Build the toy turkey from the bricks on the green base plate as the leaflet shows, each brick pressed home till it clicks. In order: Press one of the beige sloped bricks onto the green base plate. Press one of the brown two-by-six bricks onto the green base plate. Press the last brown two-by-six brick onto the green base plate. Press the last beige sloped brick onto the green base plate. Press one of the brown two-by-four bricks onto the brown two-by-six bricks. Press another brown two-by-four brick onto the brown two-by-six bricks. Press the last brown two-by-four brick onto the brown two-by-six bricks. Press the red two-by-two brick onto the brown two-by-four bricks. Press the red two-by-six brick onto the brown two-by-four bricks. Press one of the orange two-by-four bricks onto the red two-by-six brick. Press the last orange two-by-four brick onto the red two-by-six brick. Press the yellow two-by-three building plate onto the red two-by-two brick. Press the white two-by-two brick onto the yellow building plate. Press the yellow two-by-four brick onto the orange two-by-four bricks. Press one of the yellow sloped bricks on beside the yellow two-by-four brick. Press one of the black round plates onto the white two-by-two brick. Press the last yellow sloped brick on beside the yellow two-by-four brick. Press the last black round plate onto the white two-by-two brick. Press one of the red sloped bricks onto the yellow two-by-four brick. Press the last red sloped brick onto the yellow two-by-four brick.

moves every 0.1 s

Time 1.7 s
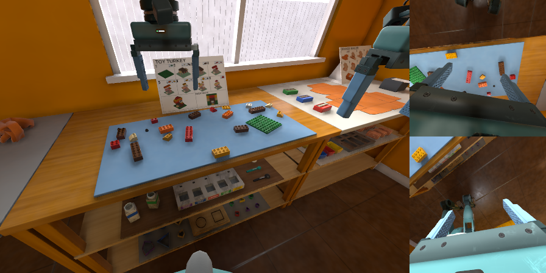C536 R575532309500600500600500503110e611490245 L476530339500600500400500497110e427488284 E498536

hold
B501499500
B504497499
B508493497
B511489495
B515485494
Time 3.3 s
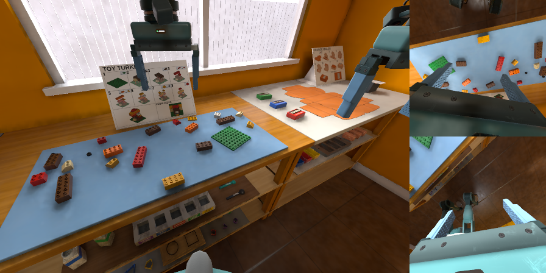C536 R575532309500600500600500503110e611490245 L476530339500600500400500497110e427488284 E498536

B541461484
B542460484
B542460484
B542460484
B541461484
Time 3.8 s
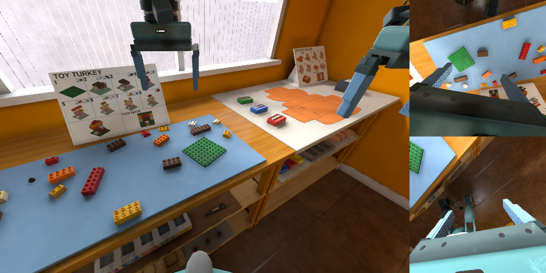C536 R575532309500600500600500503110e611490245 L476530339500600500400500497110e427488284 E498536

B540462484
B539463485
B538464486
B536465486
B534468487
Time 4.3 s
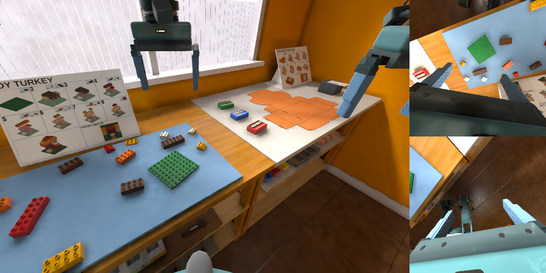C536 R575532309500600500600500503110e611490245 L476530339500600500400500497110e427488284 E498536

B531470488
B529473489
B526476490
B523479491
B519481492
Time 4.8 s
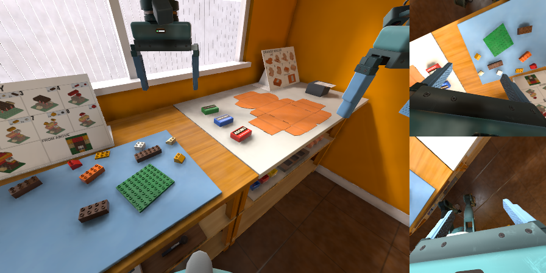C536 R575532309500600500600500503110e611490245 L476530339500600500400500497110e427488284 E498536

B516485494
B512489496
B509492497
B505495498
hold
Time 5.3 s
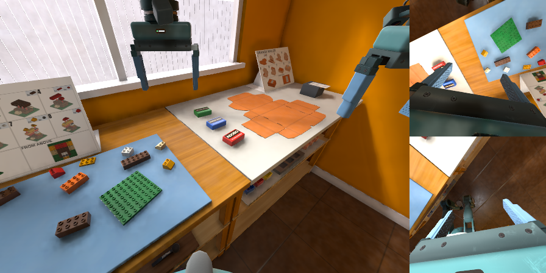C536 R575532309500600500600500503110e611490245 L476530339500600500400500497110e427488284 E498536

hold
hold
hold
hold
E507501
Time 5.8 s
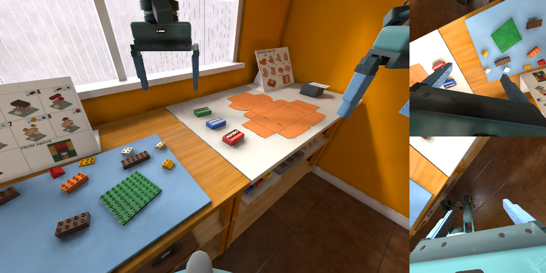C536 R575532309500600500600500503110e611490245 L476530339500600500400500497110e427488284 E498536

E529504
E561508
E593512
E613515
E615515
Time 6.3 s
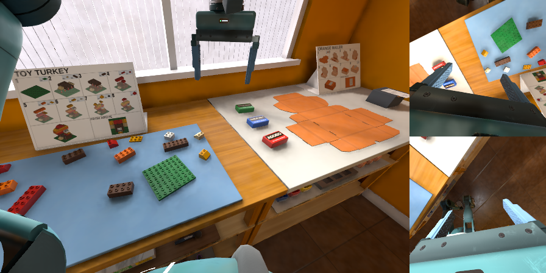C538 R598531280500600500596500471110e612489207 L515529340500600500405500530110e450487304 E517539

E598513
E565508
hold
hold
hold
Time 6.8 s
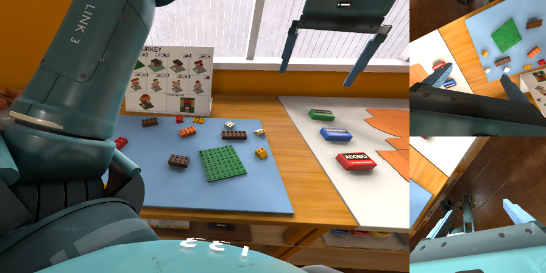C541 R611530242500600500580500440110e599487169 L553528328500600500421500561110e480486316 E538541

hold
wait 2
L500505504500500500460
L500512510500498500460
L500527520500489500460
L500542528500479500460
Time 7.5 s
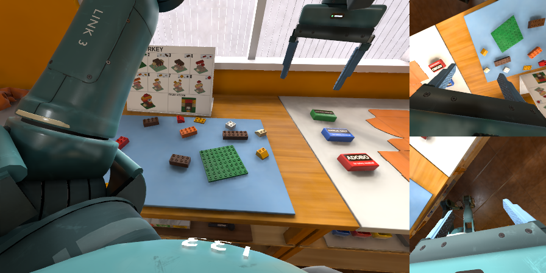C541 R611530241500600500579500439110e598487169 L554533332500600500417500556090e480488318 E538541

L499552534500471500460
L499555536500466500466e504519513
L500555536500464500500e506525515
L500555536500464500500e507532518
L500556537500464500500e507538518
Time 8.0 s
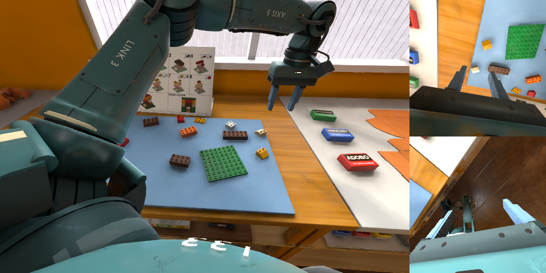C541 R611530241500600500579500439110e598487169 L554559349500600500400500504050e483502327 E538541

L500555536501466500500e509537513
L500550531501472500500e509536510
L500543525501480500500e507533507
L500531516501490499500
L500519507
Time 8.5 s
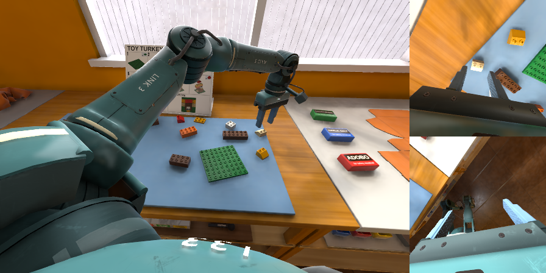C541 R611530241500600500579500439110e598487168 L553587365500600500411500455047e487519332 E538541

L500509502
L500503500500500500500
L500500500
hold
hold
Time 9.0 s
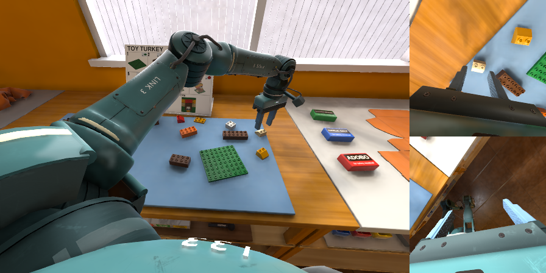C541 R611530241500600500579500439110e598487169 L554589366500600500411500454047e488521333 E538541

L500508499
L500516498
L499517499
L500511500
L500507500
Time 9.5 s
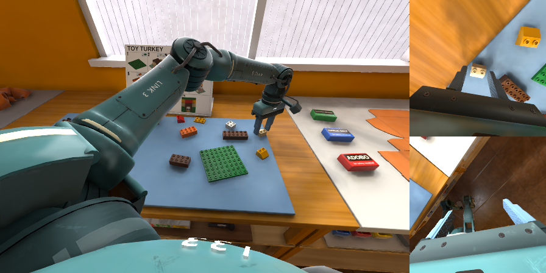C541 R611530241500600500579500439110e598487169 L553595366500600500411500454047e488524333 E538541

L500505500
L500503500
hold
hold
hold
L500500500500500500460
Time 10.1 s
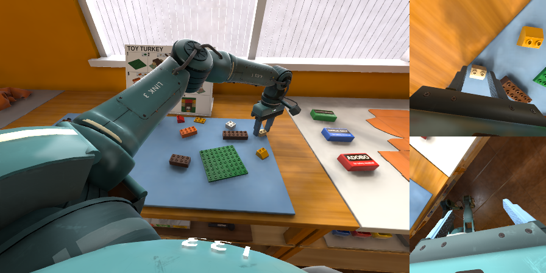C541 R611530241500600500579500439110e598487169 L553597366500600500411500454046e488524333 E538541

L500500500500500500460
L500500500500500500460
L500500500500500500467
hold
hold
L500494500
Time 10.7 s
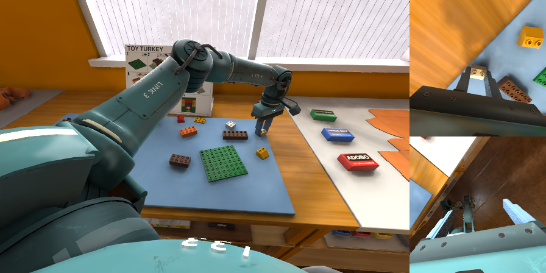C541 R611530241500600500579500439110e598487169 L553597366500600500411500454030e488524333 E538541

L500483500
L498476498500501500500
L494476494
L489482489500508500500
L485489483500518500500
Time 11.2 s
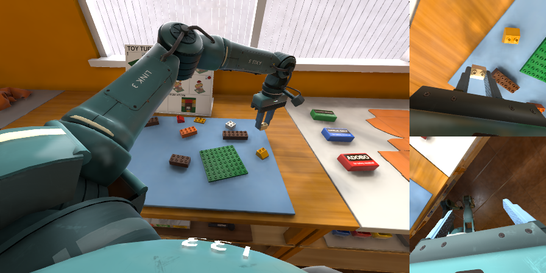C541 R611530241500600500579500439110e598487169 L550586362500600500407500463030e483517334 E538541

L482495480500528500500
L481498479499534500500
L481500479499537501500e477493504
L481501479500537501500e479493503
L481501479500538500500e478495503
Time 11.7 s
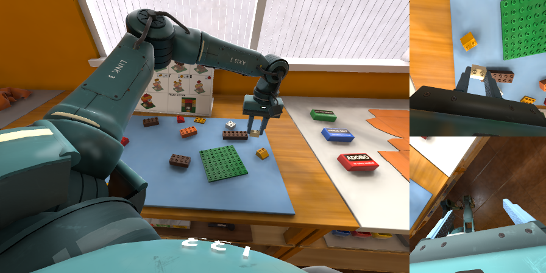C541 R611530241500600500579500439110e598487169 L540586351500600501403500526030e469513336 E538541

L481501479499538500500
L481501479499538500500
L481501479499538501500
L481502479500537501500
L482502479500537500500e482500501
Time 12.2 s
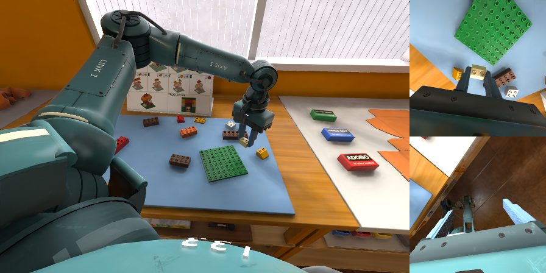C541 R611530241500600500579500439110e598487169 L530586340500600500444500583030e458513338 E538541

L482503480500533500500e482499500
L482504481500526500500
L485507484499517500500
L491509490499508500500
L496508495
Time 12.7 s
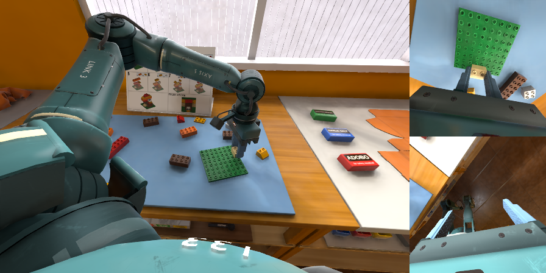C541 R611530241500600500579500439110e599487169 L523590332500600500475500597030e450514338 E538541

L499504498
hold
hold
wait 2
L500506501
L499511502
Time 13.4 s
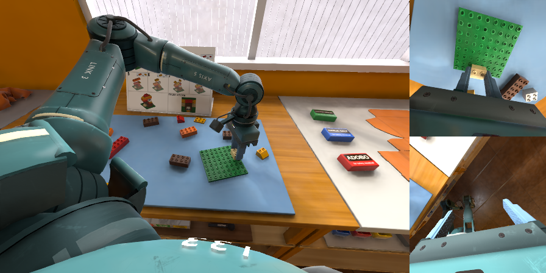C541 R611530241500600500579500439110e598487169 L522592332500600500475500597030e450515338 E538541

L499510502
L499506501
L500504501501500500500
L500503501
L501502501
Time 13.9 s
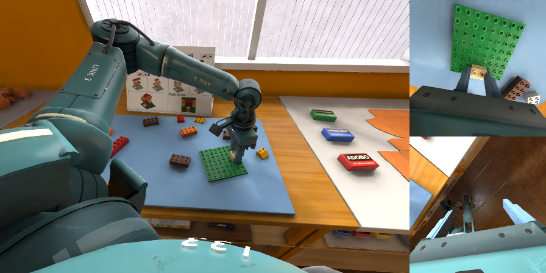C541 R611530241500600500579500439110e598487169 L522594333500600501475499597030e451516339 E538541

L502502502
L501507502
L500512501
L500512500
hold
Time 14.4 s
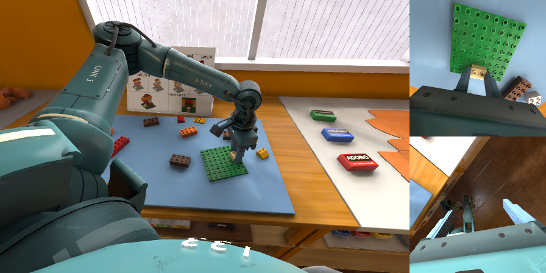C541 R611530242500600500579500439110e599487169 L523595333500600501475499597030e451517340 E538541

L499506500
L499502500
L499501500
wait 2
L500501500
L500501500500500501540
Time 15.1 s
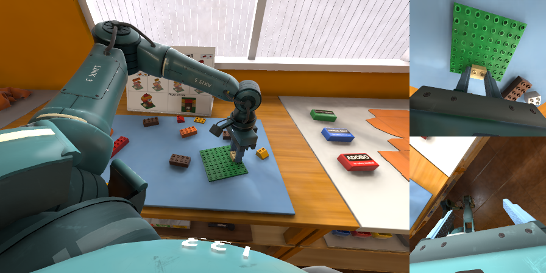C541 R611530241500600500579500439110e598487169 L522595333500600501475499597030e451517339 E538541

L500501500499500501540
L500501500499500500540
L500501500500500500540
L500499500500500500540
L500489500500500500540e498493498
